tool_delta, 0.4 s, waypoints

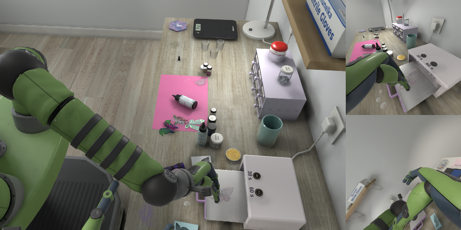R -64 498 206, 64 7 76, 77 0 -64, 118, tips 15 -28 141, 23 110 144, 6 110 144. L 118 727 336, 46 88 -13, -28 0 -96, 0, tips 16 -32 146, 15 -49 144, 6 -35 72. Camera 790, 0 76 66, 100 0 0

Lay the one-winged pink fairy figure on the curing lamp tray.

R500500500500500500500 L500500537499501500501t499497500i501505498m501500495
